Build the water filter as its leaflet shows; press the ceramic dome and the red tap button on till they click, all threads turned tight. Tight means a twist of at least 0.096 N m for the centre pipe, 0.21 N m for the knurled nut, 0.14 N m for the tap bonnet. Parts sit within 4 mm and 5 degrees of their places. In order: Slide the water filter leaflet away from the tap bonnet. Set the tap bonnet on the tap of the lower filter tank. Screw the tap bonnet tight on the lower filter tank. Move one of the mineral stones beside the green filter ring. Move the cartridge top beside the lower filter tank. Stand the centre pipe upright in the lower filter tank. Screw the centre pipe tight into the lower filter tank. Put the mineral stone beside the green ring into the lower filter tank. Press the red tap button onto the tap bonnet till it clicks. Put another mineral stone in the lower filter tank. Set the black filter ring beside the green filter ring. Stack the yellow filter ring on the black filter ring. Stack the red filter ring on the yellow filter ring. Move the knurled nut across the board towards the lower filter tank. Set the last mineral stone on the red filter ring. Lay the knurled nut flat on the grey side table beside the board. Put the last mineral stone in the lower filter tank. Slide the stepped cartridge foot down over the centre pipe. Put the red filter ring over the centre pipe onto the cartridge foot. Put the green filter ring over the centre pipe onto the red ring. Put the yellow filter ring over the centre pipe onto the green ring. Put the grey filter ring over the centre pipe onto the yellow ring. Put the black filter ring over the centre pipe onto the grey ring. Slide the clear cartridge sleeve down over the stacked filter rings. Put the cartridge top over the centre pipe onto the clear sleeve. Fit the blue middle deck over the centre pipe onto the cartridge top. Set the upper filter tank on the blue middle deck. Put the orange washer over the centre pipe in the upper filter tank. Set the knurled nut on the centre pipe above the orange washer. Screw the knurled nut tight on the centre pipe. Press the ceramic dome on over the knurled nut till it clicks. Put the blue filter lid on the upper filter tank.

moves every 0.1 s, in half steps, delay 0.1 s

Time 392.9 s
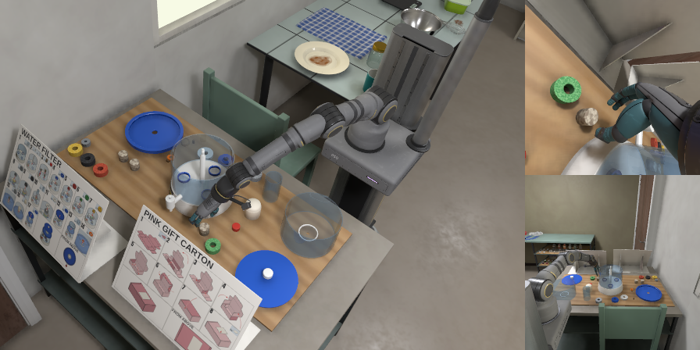C549 R484814465491597524419507442045t512511604i520568606m506568605e571737509

hold
hold
R500510502
R498520502
R498532502
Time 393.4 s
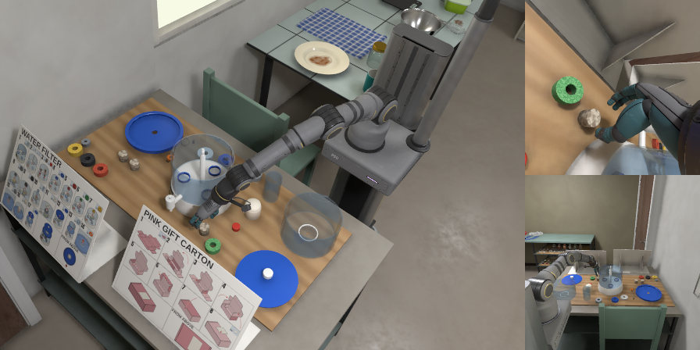C549 R484815465491597523419507442045t512511604i520568606m506568605e571738508

R498538502500498500500
R500542502
R500542502
R500530500
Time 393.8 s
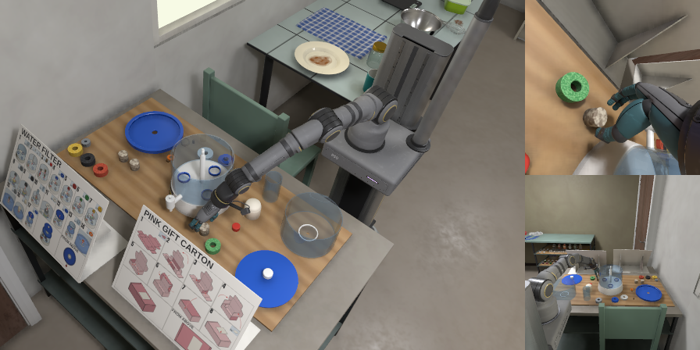C549 R484820465491597524419507442045t512511604i520568606m506568605e570742509

hold
hold
hold
hold
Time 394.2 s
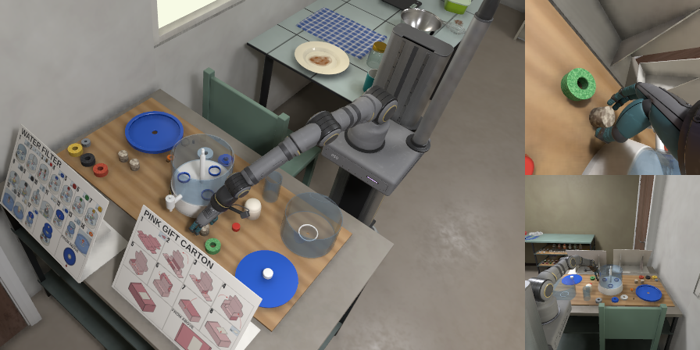C549 R484824465491597523419507442045t512511604i520568606m506568605e569745509

Rt501503500i500497500m500497500
Rt501505500i500495500m500495500
Rt500505500i500495500m500495500
Rt500504500i500494500m500495500
Rt500503500i500494500m500495500
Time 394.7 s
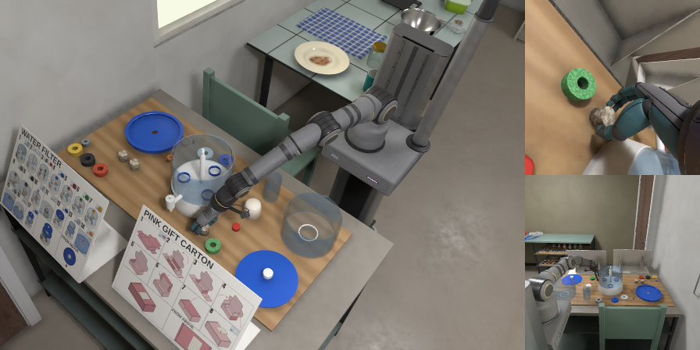C549 R484824465491597523419507442037t513515604i520564606m505564605e569745509

Rt500503500i500494500m500495500
Rt500503500i500494499m500495500
Rt500499500i500500499m500495500
Rm500498500
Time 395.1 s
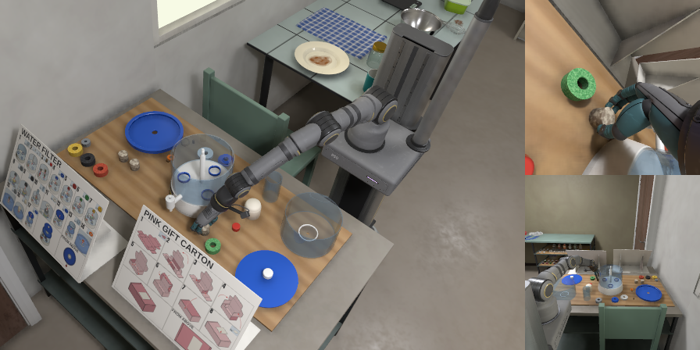C549 R484824465491597523419507442029t513516604i520558606m505558605e569745509

Rt501507499i499496499m500499499
Rt501514498i499492499m500497498
Rt501511499i499494500m500497499
Rt500511498i499494499m500496499
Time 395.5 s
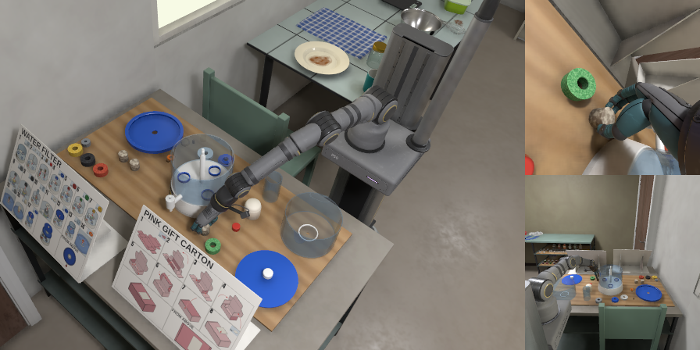C549 R484824465491597523419507442028t513517604i520557605m506558605e569745509

Rt501511498
Ri499493498m500495498
Rt501512497
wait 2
R500480502t501513497i499493498
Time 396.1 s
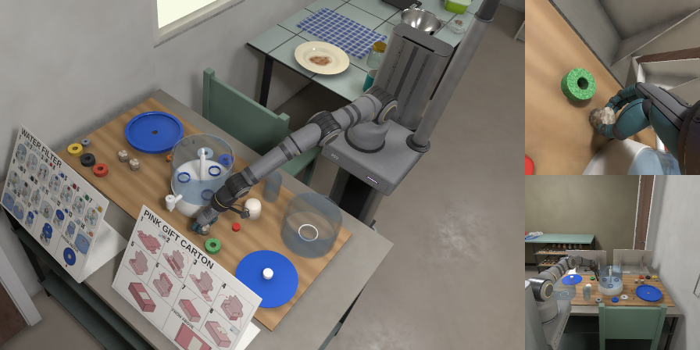C549 R484824465491597523419507442027t513517604i520557605m506557605e569745509

R500458502500502500500
R501424506500504500500i499492498m499495498
R501398512500508500500t501514497
R500376516500512500500
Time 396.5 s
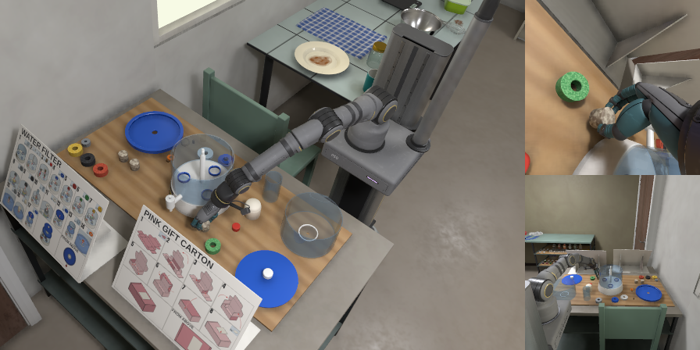C549 R484820465491597523419507442027t513517604i520557605m506557605e570741508

R500364520500516500500t501516497i499491498m500494498
R501358524500518500500
R501356526500518500500
R503356526500518500500
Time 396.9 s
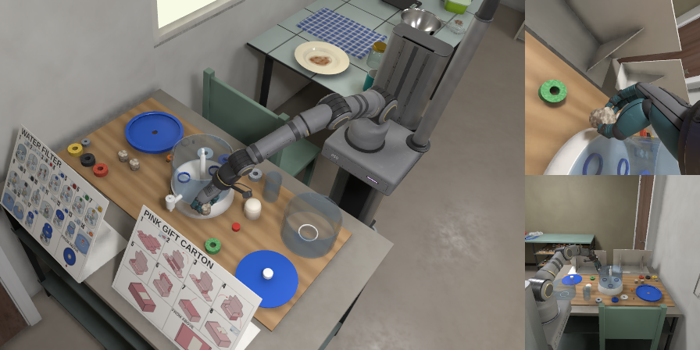C549 R484797469493597524414506449027t512518604i520557605m505557605e573728509

R502358530502522500500
R502378550500536498500
R503402574500554498500
R505432596500570498500
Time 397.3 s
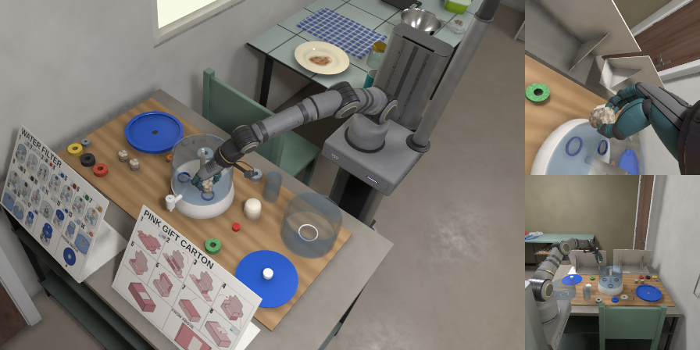C549 R485776474497597525408507462027t512518604i520557605m505557605e577718511

R505452608500580500500
R503466614500584500500
R504470616500586500500
R504476618500586500500
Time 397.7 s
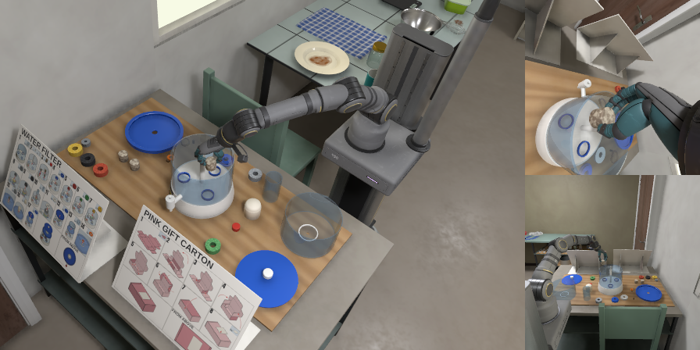C549 R486769491507597523400507502027t512518604i520557605m505557605e581714512

R506484618500586500500
R506512618500586500500
R505544612500582500500
R505580594502568500500
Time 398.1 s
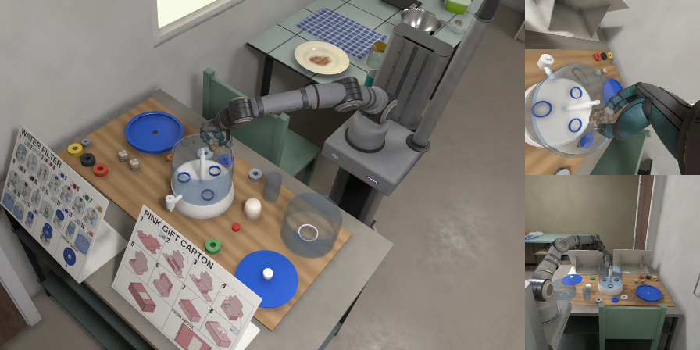C549 R487767509517597516412507547027t512518604i520557605m505557605e579714513

R504606570502550500500
R503626544502530500500
R501634522500516500500
R501628508
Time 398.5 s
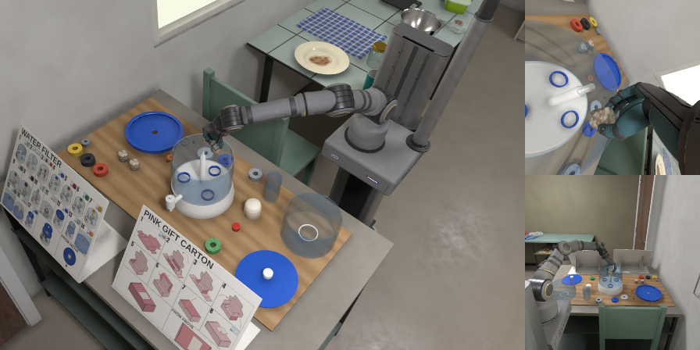C549 R488783519521597512428507569027t512518604i520557605m505557605e575720513

R500614502
R502592502
R502568500
R500542500
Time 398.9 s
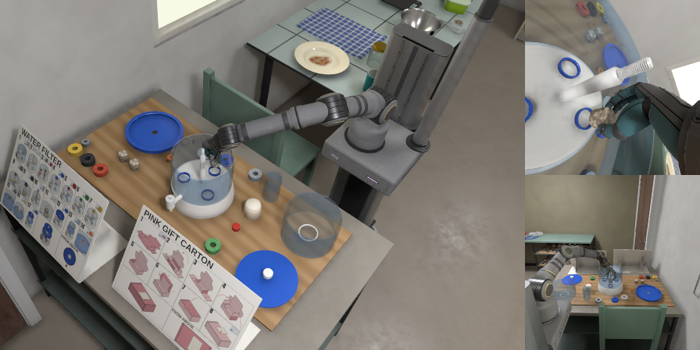C549 R488801520521597511429507570027t512518604i520557605m505557605e572728511

R500520500
hold
hold
hold
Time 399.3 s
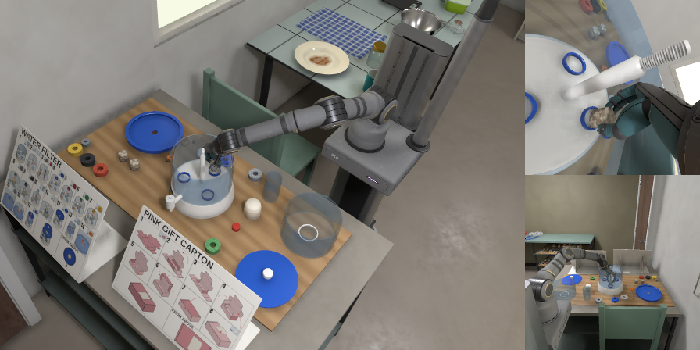C549 R488805520521597511429507570027t512518604i520557605m505557605e572730510

R500504500496500504500
R500510500495500509500
R500516500
R500516500
R500516500
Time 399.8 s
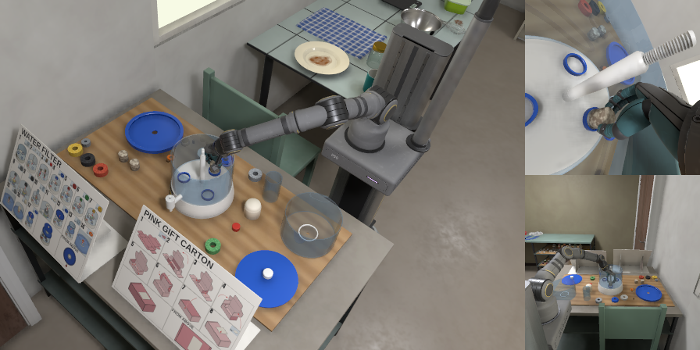C549 R488807520517598509429506570027t512518604i520557605m505557605e572729510

R500516500
hold
hold
hold
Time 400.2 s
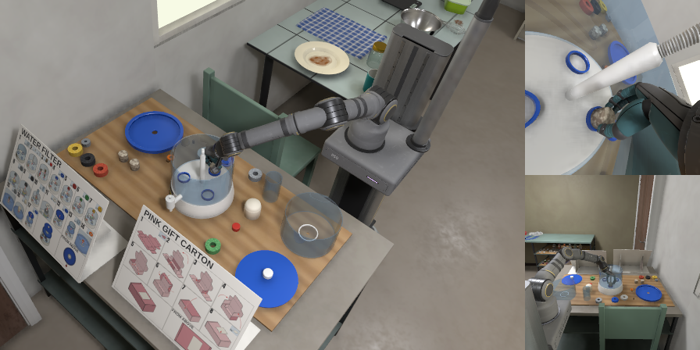C549 R488809520517598509428506570027t512518604i520557605m505557605e572730509

hold
Rt502512498i499492498m500496499
R500500500500502500500t501504500i500497500m500499500
Rt500499500i500501500m500501500
R500496500t500499500i500501500m500501500
R500478500t500499500i500502500m500502500
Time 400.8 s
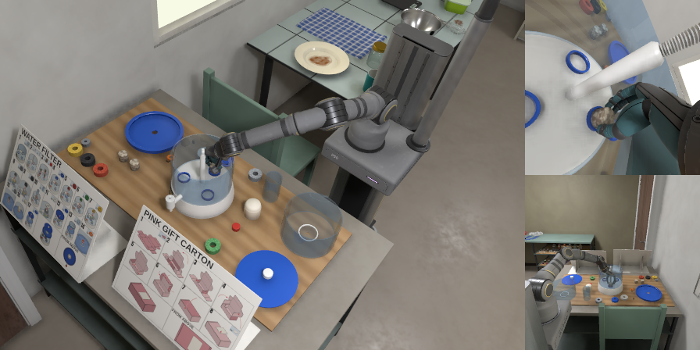C549 R488809520517598509429506570028t512517605i520558606m505558605e572731509

R500454500500498500500t500498500i500503500m500502500
R500422500t500495500i500507500m500506500
R500394500t500497500
R502372498500498500500m500504500
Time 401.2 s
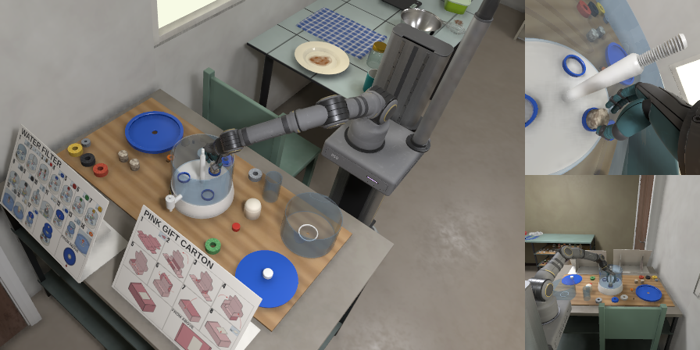C549 R488804520517598509429506570035t512514605i520562606m505561605e573728510

R507362489498496500500m500502500
R521378457496486504500
R539406421495474507500
R555442389493464511500
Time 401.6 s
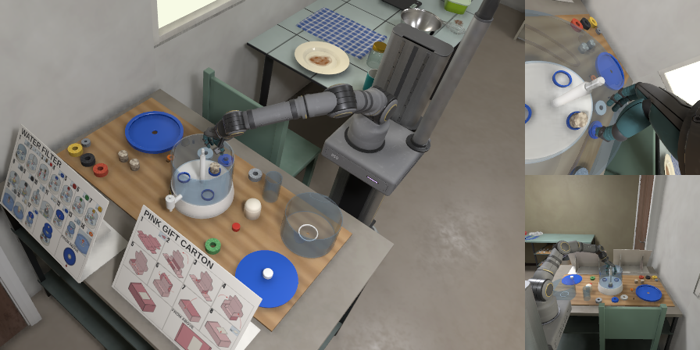C549 R489784518516598509427506568041t512512605i520566606m505565605e577718512

R563470372491460511500e583452470
R567490365491458511500
R566504363489456511500
R565526369489458509500
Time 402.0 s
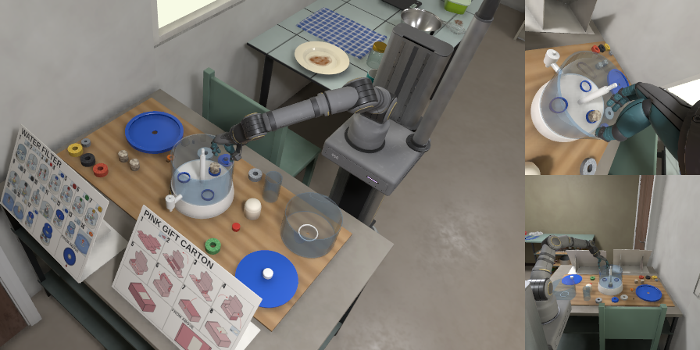C549 R497777500508599507415503552041t512512605i520566606m505566605e590710507

R559552382489462509500
R546588408491470507500
R532618434493478505500
R521638455496486502500
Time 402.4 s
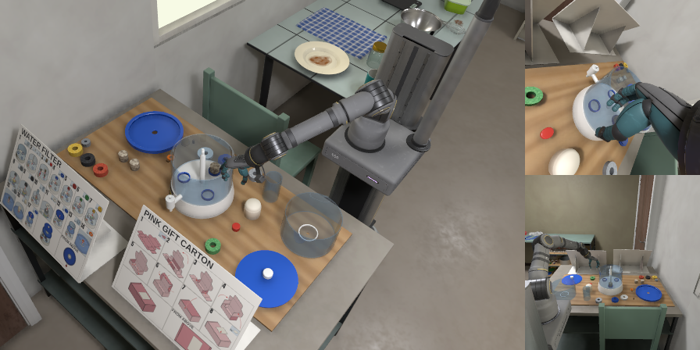C549 R505781482503600504406501535041t512512605i520566606m505566605e598709503

R516644468496490500500
R513636476496492500500
R512622480
R508596485498494502500
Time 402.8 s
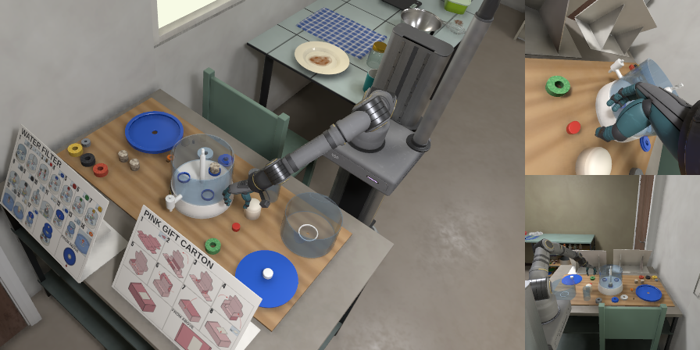C549 R509802474501600501404500526041t512512605i520566606m505566605e597718497

R507572489
R503542492
hold
hold
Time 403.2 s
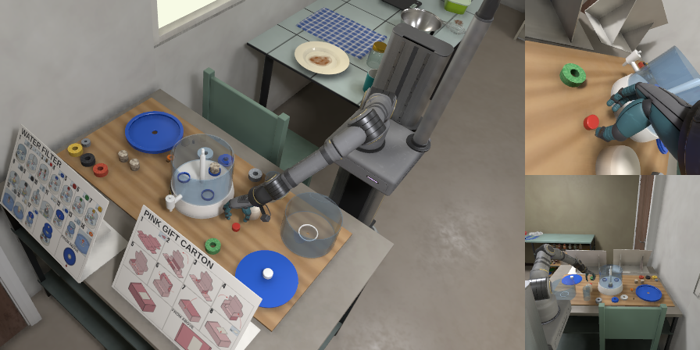C549 R510818472500600501403500523041t512512605i520566606m505566605e596726493

R500502502
hold
hold
R498510500t501501500i499499500
R498520500498500500500
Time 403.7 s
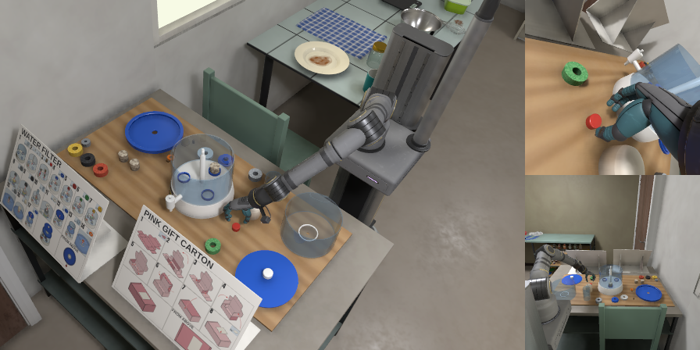C549 R510819471500600500403500523041t512512605i520566606m505566605e596727493

R498532502
R498536502t500501500
R498540502
R498540500
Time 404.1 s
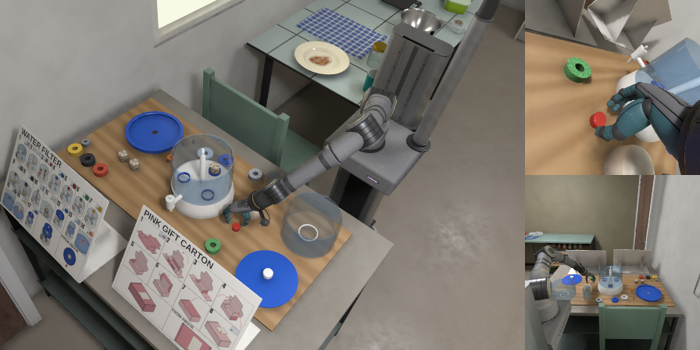C549 R510824471500600500403500523040t513513605i520565606m505566605e595729492

R500530500
R500518500
hold
hold
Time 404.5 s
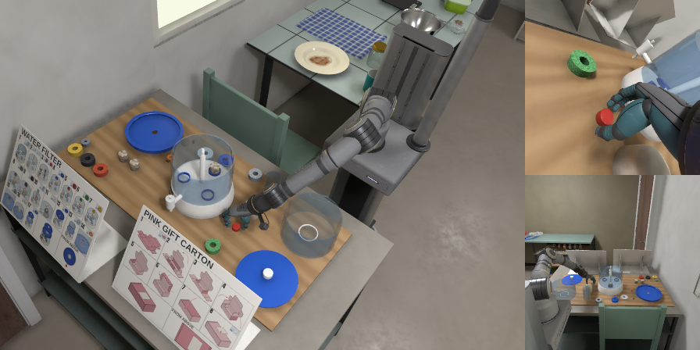C549 R510828471500600500403500523039t513513605i520565606m505566605e594733491

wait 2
Rt500505500i500494500m500495500
hold
Rt500505500i500494500m500495500
Rt500505500i500494500m500495500
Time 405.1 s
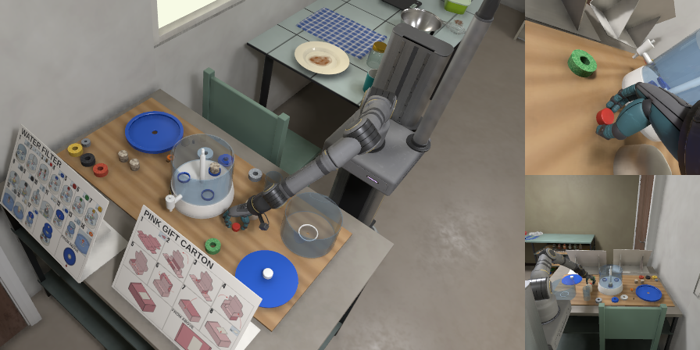C549 R510828471500600500403500523032t513516605i520561606m505562605e594733491

Rt500505500i500494500m500495500
Rt500505500i500493500m500495500
Rt500500499i500499500m500495500
Ri500499499m500497500
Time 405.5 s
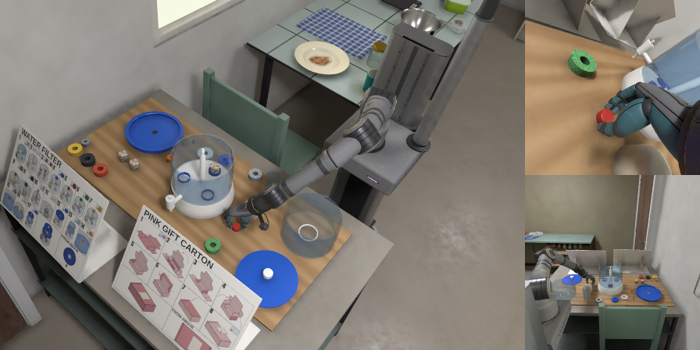C549 R510828471500600500403500523024t513520605i520556606m505557605e594733491

Rt500507498i500495498m500499499
Rt501511498i500494498m500499498
Rt501510499i500495499m500499499
Rt501508499i499495499
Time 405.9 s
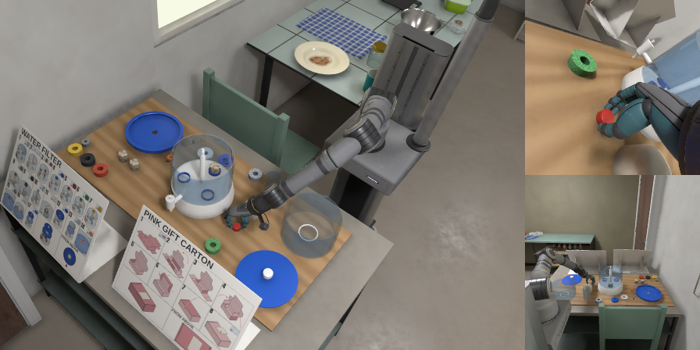C549 R510828471500600500403500523022t512520604i520554605m505556605e594733491

Rm500497500
Rm500497499
hold
hold
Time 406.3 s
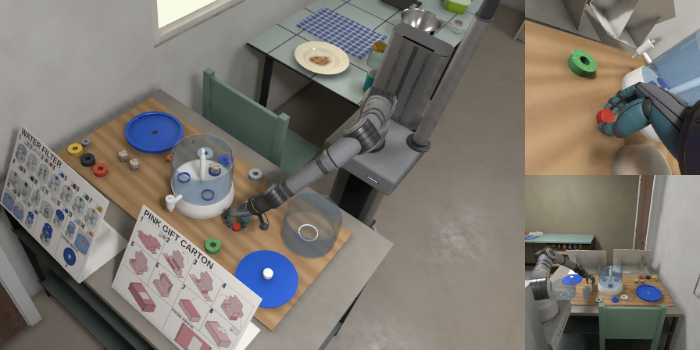C549 R510828471500600500403500523022t512521605i520555606m505556605e594733491

R500480500500498498500
R504456500500494498500
R515426494500478500500
R529406491500458500500
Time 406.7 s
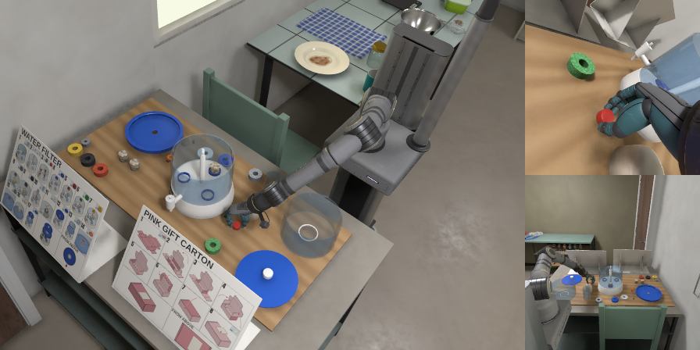C549 R510825471500600500402500522022t512520605i520555606m505556605e594732492

R545388485500438500500
R554380482500424500500t502508498
R560374479500416498500t502509498
R562374477500414498500
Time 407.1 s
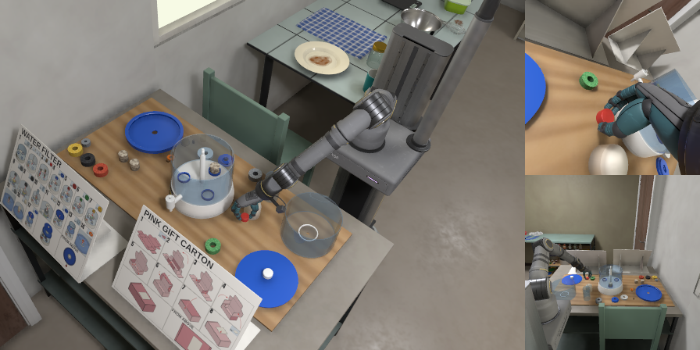C549 R517808469500600500401500490022t513520605i520555606m505556605e597715499

R562370477500412498500i499494498
R562368477498412500500
R560364477498410502500
R560362477498410502500
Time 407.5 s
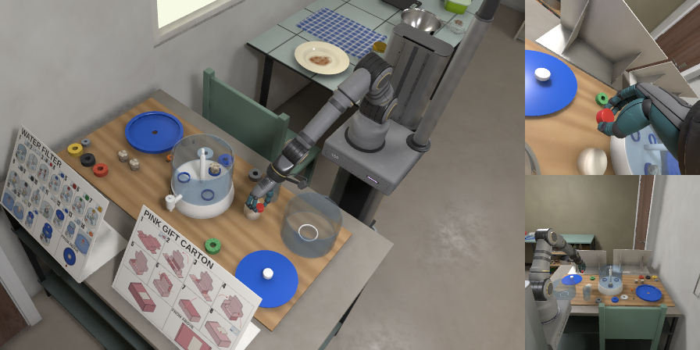C549 R526792466502600500413501451022t513521605i520555605m505556605e596697519

R559360475500410502500
R561362475500410500500
R561364475498410498500
R561368475498410498500
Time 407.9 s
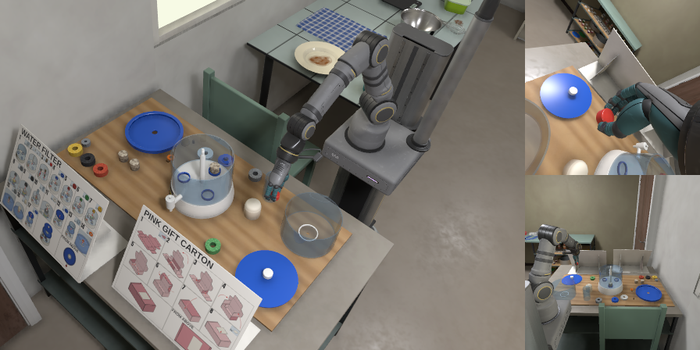C549 R536768462499600501449501414022t513521605i520555605m505555605e595690538

R559382475498412496500
R556406477498418496500
R540464483498440496500
R523520491
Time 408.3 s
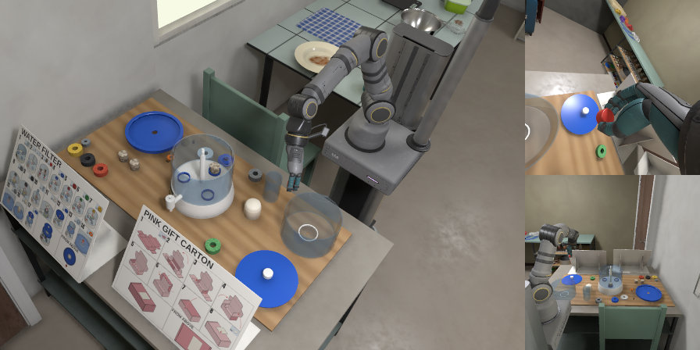C549 R546751458499600501493501400022t513521605i520555605m505555605e595690543

R510554497
R502558498
R500540500
R500522500
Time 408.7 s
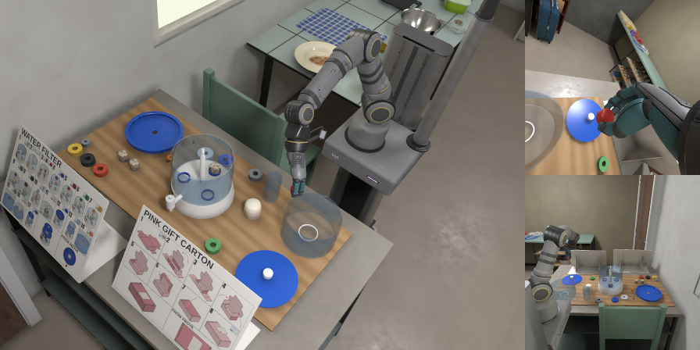C549 R548758457500600500503500400022t513521605i520555605m505555605e591692543

hold
hold
hold
hold
B498506500
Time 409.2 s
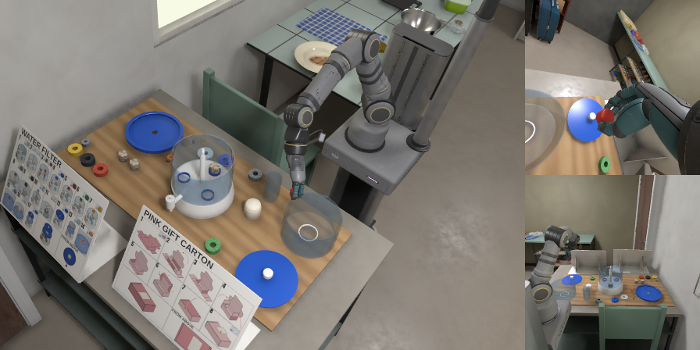C549 R548760457500600500503500400022t513521605i520555605m505555605e590692543

B496516500
B492529500
B489540500
B487550500
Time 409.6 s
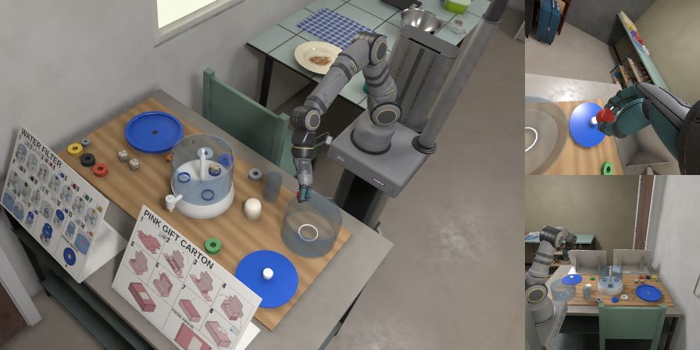C549 R555760454501600500503500400022t513521605i520555605m505555605e595692540

B485558500
B483563501
B482566501
B482567500
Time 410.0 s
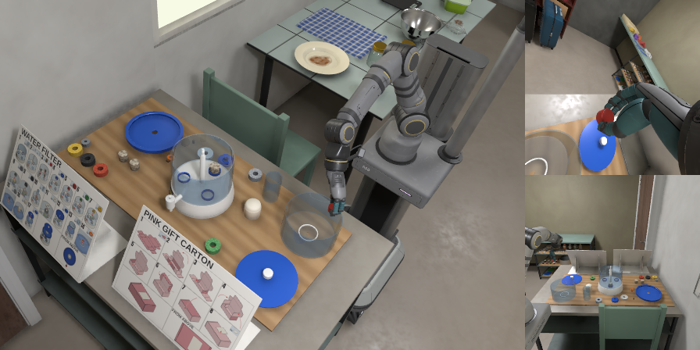C549 R578760444501600500503500400022t513521605i520555605m505555605e617692531

B483566500
B484561500
B485555500
B487547500
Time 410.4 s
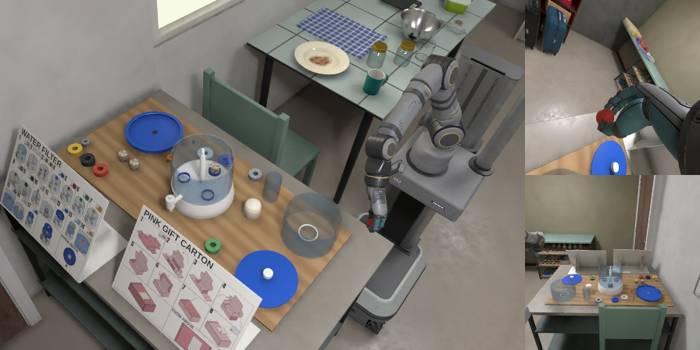C549 R603760432500600500503500400022t513521605i520555605m505555605e642692520

B490537500
B493526500
B496514500
B499505499
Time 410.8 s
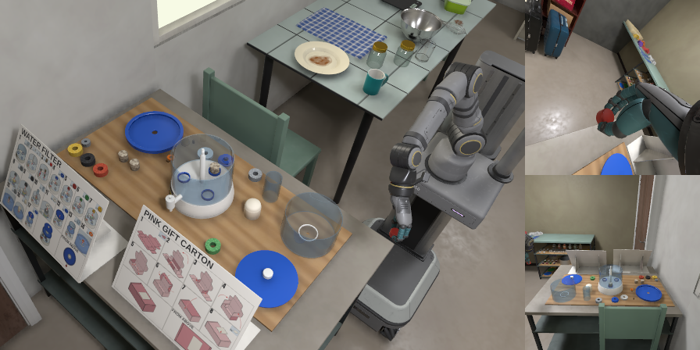C549 R617760427500600500503500400022t513521605i520555605m505555605e657692513

B501503494
B501507486
B500512479
B500516472
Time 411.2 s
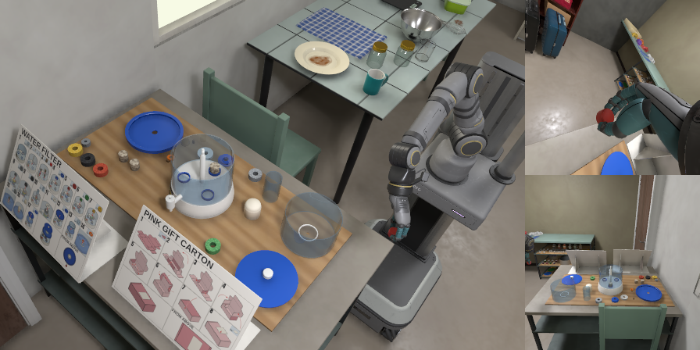C549 R615760428501600500500500400022t513521605i520555605m505555605e659692512

B500520465
B501523458
B501526452
B502530446
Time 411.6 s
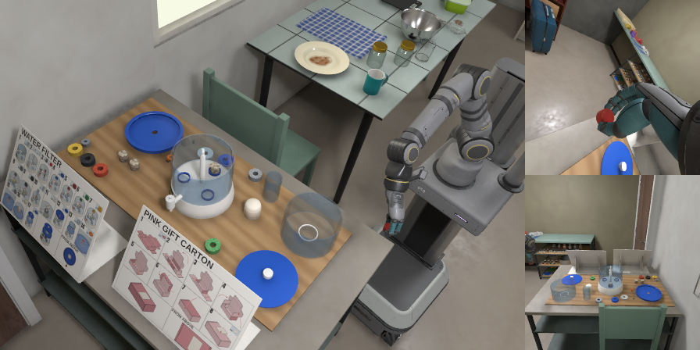C549 R611760431500600500490500401022t513521605i520555605m505555605e663692511

B502533441
B502536436
B502539431
B503541426
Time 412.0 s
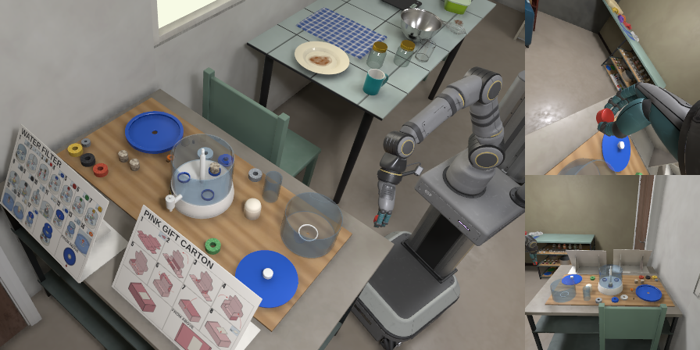C549 R606760437500600500475500403022t513521605i520555605m505555605e670692508

B503543422
B503545418
B503547416
B504548414
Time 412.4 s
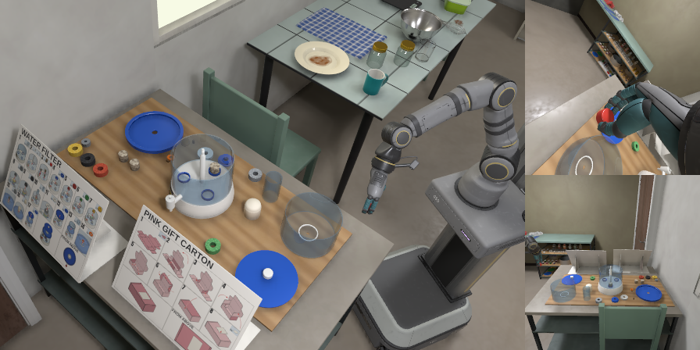C549 R600760449500600499452500412022t513521605i520555605m505555605e679692503

B504549412
B504549410
B504550410
B504550410
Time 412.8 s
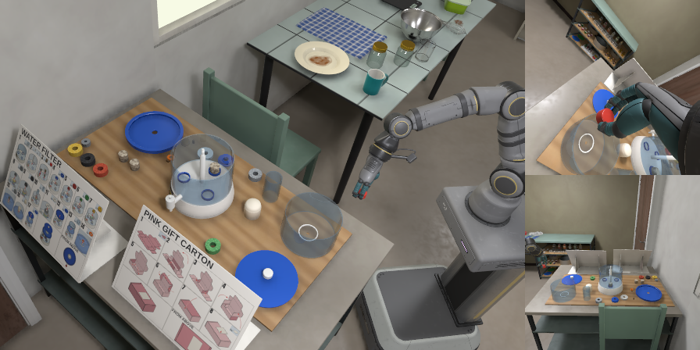C549 R597760462500600499431500427022t513521605i520555605m505555605e686692495

B504549411
B504548412
B504548414
B504547416
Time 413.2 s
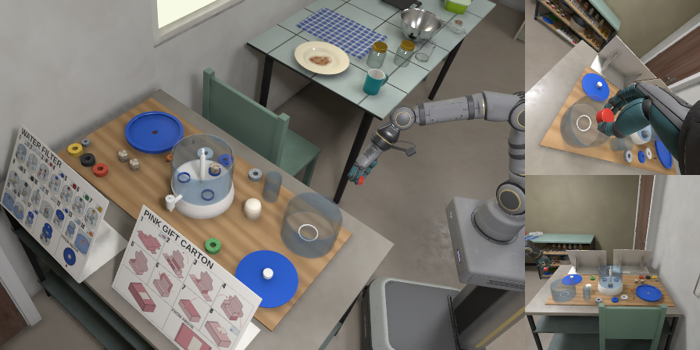C549 R597760474500600499417500444022t513521605i520555605m505555605e692692484

B504545419
B503543423
B502540427
B502538431
